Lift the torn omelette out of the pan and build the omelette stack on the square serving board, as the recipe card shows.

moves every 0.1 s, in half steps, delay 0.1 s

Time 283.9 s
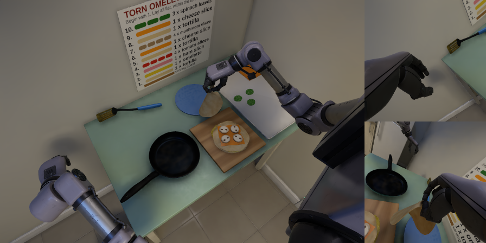C555 R529670398476597492405475482000t515538609i521551610m505545563r488543555l472540551e615657356 L400682320482595526545532416032t515477625i523430625m505430626r487430622l467429609e486652245

R507498395495488498500
R510498396495488498500
R508500407495488498500
R506500421496490500500
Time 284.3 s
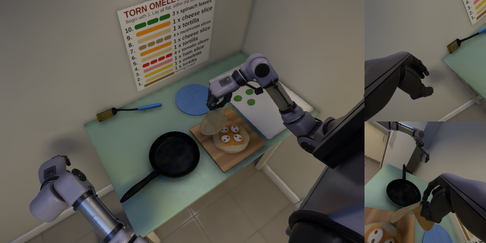C555 R531670376478597487406476475000t515538609i521551610m505545563r488543555l472540551e614663340 L400682320481595526545532416032t515477625i523430625m505430626r487430622l467429609e486652245

R504500442497494499500
R504500457497496499500
R502500469497496499500
R503502477
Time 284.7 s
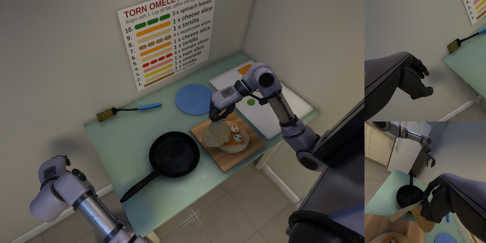C555 R532670364479597485407475471000t515538609i521551610m505545563r488543555l472540551e610666327 L400682320481595526545532416032t515477625i523430625m505430626r487430622l467429609e486652245

R505516485
R507528497
R521534515499500503500
R538536527497500503500
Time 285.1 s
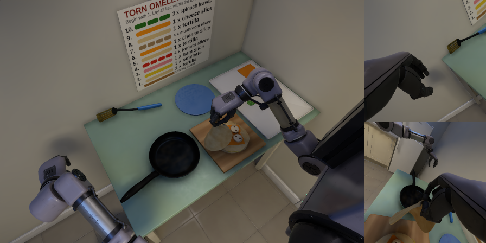C555 R534675362479596484408475471000t515538609i521551610m505545563r488543555l472540551e614666324 L399682320481595526545532416032t515477625i523430625m505430626r487430622l467429609e486652245

R550532535496500506500
R551530537495500509500
R551530537495500509500
R548532536492500508500
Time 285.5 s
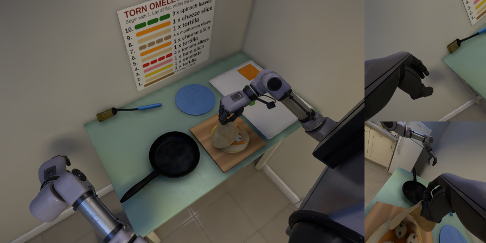C555 R543681369475595481409470471000t515538609i521551610m505545563r488543555l472540551e633662335 L400682320482595526545532416032t515477625i523430625m505430626r487430622l467429609e486652245

R548536536492500508500
R545540535495500509500
R545544533495502509500
R541546530493502509500
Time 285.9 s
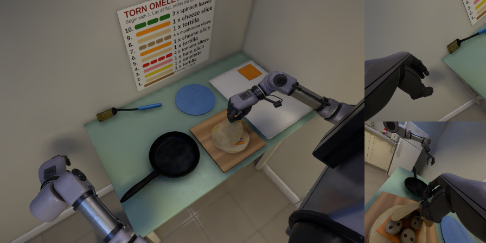C555 R553689376470592477411464473000t515538609i521551610m505545563r488543555l472540551e650652346 L400682320482595526545532416032t515477625i523430625m505430626r487430622l467429609e486652245

R540548528493500509500
R538550527495500509500
R534550525495500509500
R531548522494500507500
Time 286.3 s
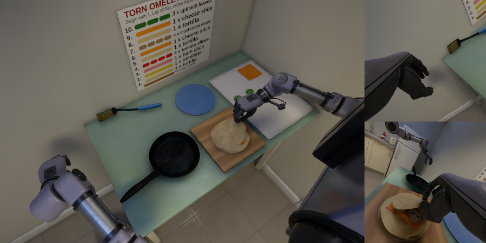C555 R561699382463589473413457475000t515538609i521551610m505545563r488543555l472540551e656647350 L400682320481595526545532416032t515477625i523430625m505430626r487430622l467429609e486652245

R523538518495500504500
R517530514497500503500
R509514507
hold
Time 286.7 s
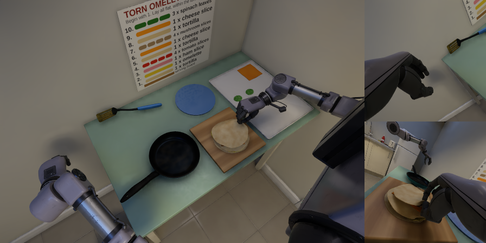C555 R566707386460586470415452477000t515538609i521551610m505545563r488543555l472540551e654647352 L400682320481595526545532416032t515477625i523430625m505430626r487430622l467429609e486652245

R502500499
hold
hold
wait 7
R501506493
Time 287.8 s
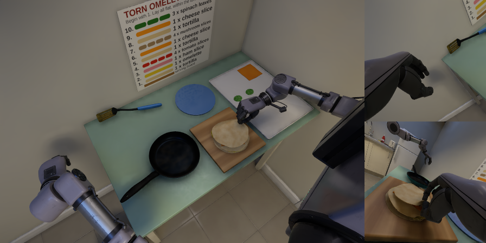C555 R566707386460587470415453476000t515538609i521551610m505545563r488543555l472540551e654647352 L400682320481595526545532416032t515477625i523430625m505430626r487430622l467429609e486652245

R503512488
hold
R501502497
hold
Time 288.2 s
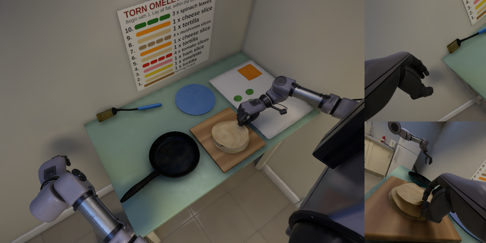C555 R567708384460587470415453476000t515538609i521551610m505545563r488543555l472540551e654648351 L400682320481595526545532416032t515477625i523430625m505430626r487430622l467429609e486652245

hold
hold
Rt501504497i500498497m500500502r500499503l500500502
Rt501496499i501506499m500500506r500499505l501498505
Rt500491500i501512500m500499510r500497508l500499505
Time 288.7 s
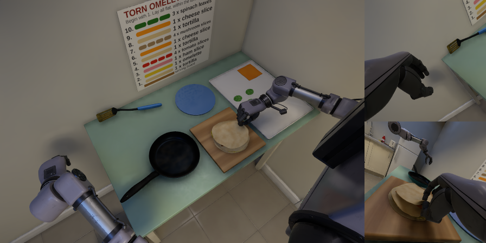C555 R567708384460587470415453476000t515538608i521552609m505545564r488543557l472540552e654648351 L400682320481595526545532416032t515477625i523430625m505430626r487430622l467429609e486652245

Rt500491501i501512501m500499508r500499506l500499505
Rm500499505r500499505l500499504
Ri500502500m500500502r500499503
hold
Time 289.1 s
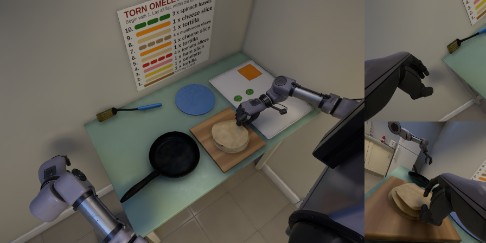C555 R567708384460587470415453476010t515529609i522564610m505543574r489540565l473538559e654648351 L400682320481595526545532416032t515477625i523430625m505430626r487430622l467429609e486652245

hold
hold
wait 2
R503498503t501501500
R519490514501500497500t500499500i500501500
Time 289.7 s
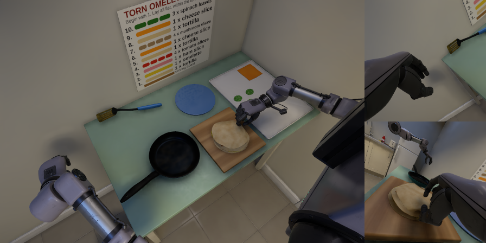C555 R567708384460587470415453476010t515528609i522564610m505544574r489540566l473537559e654648351 L400682320481595526545532416032t515477625i523430625m505430626r487430622l467429609e486652245

R532480525506500493500
R530462524513500484500
R520450516518502475500
R516452522519508472500
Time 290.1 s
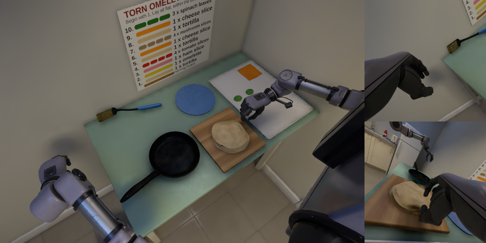C555 R572702389468592476411462474012t515528609i523565610m505544574r489540566l473537559e660642354 L400682320482595526545532416032t515477625i523430625m505430626r487430622l467429609e486652245

R517460536516518476500
R522474552511526485500
R527486563507532491500
R529494568506534493500
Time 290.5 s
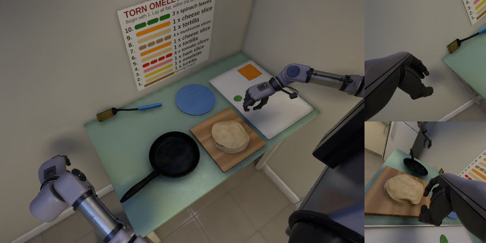C555 R578695400480598490403479488012t515528609i523565610m505544574r489540566l473537559e670627361 L400682320482595526545532416032t515477625i523430625m505430626r487430622l467429609e486652245

R530496570506536493500
R530496570506536493500
R529496568506536493500
R530498570508536492500
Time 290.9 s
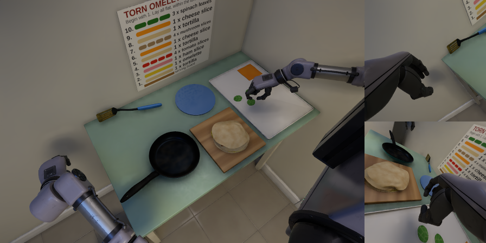C555 R584694413483599498402484510012t515528609i523565610m505544574r489540566l473537559e672621364 L400682320481595526545532416032t515477625i523430625m505430626r487430622l467429609e486652245

R530502570508536492500
R528506571508536492500
R528512571506536493500
R527518569505536491500
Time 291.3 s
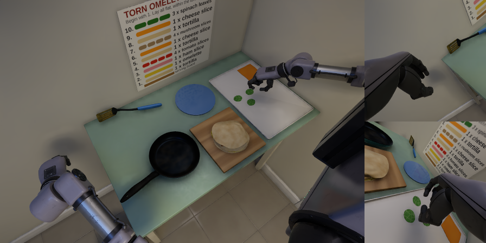C555 R590695428489599505407488535012t515528609i523565610m505544574r489540566l473537559e672622364 L400682320481595526545532416032t515477625i523430625m505430626r487430622l467429609e486652245

R527524569507536491500
R528530571508536492500
R530536570506536493500
R529538573507536491500
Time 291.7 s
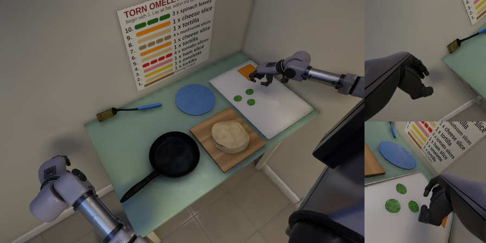C555 R597700444497599511419491557012t515528609i523565610m505544574r489540566l473537559e665632361 L400682320481595526545532416032t515477625i523430625m505430626r487430622l467429609e486652245

R528540571507536491500
R525540570507536491500
R525538563505534491500
R517530549506526493500
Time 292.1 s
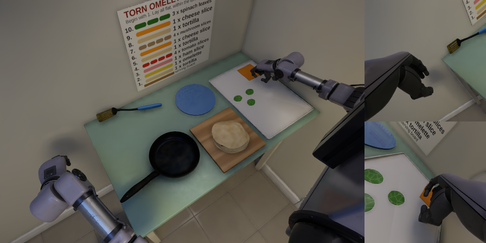C555 R603708459506599514436493576012t515528609i523565610m505544574r489540566l473537559e651643362 L400682320481595526545532416032t515477625i523430625m505430626r487430622l467429609e486652245

R512522534504518494500
R506514519503510497500
R501508508501504497500
hold
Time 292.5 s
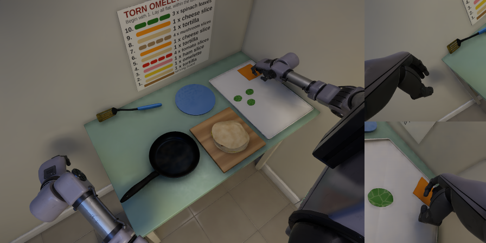C555 R606711466510598515445492583012t515528609i523565610m505544574r489540566l473537559e642646364 L400682320481595526545532416032t515477625i523430625m505430626r487430622l467429609e486652245

hold
hold
R502510521
R505520543500502500500
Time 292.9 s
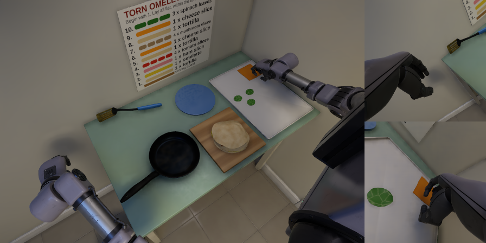C555 R606712466511598515445493583012t515528609i523565610m505544574r489540566l473537559e641647364 L400682320481595526545532416032t515477625i523430625m505430626r487430622l467429609e486652245

R503526558
R501530554
R500530537502500499500
R495526515
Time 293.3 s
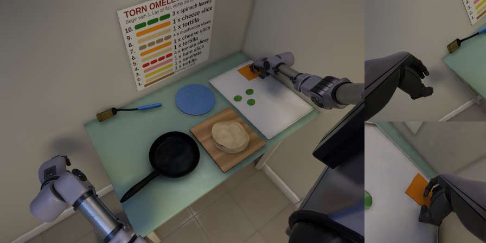C555 R607718477510598515446493584012t515528609i523565610m505544574r489540566l473537559e627644374 L400682320481595526545532416032t515477625i523430625m505430626r487430622l467429609e486652245

R499524503
R498516501
hold
R499504498
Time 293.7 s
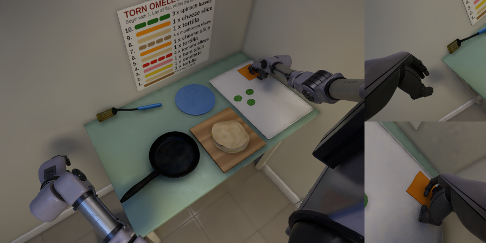C555 R606722478511598516446492584011t515528608i522565610m505544574r489540566l473537559e619641378 L400682320481595526545532416032t515477625i523430625m505430626r487430622l467429609e486652245

Rt501500500
hold
Rt501502500i500499500
Rt500505500i499495500
hold
Ri500495500
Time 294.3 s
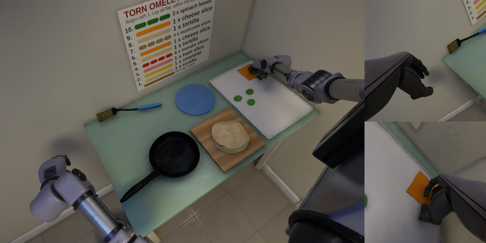C555 R606722478511598516446492584007t515531608i522563610m505544574r489540566l473537559e619641378 L400682320481595526545532416032t515477625i523430625m505430626r487430622l467429609e486652245

Rt500502500i499495500
Rt500502500i500499500
Rt500503500i500501500
Rt500504500
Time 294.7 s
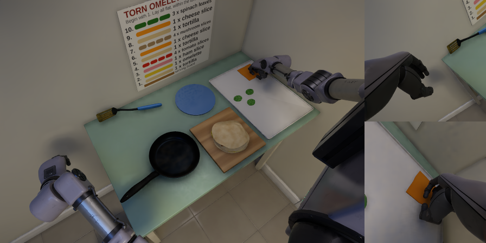C555 R606722478511598516446492584004t515532609i522560610m505544574r489540566l473537559e619641378 L400682320481595526545532416032t515477625i523430625m505430626r487430622l467429609e486652245

Rt500504500
Rt500504500
hold
Rt500503499
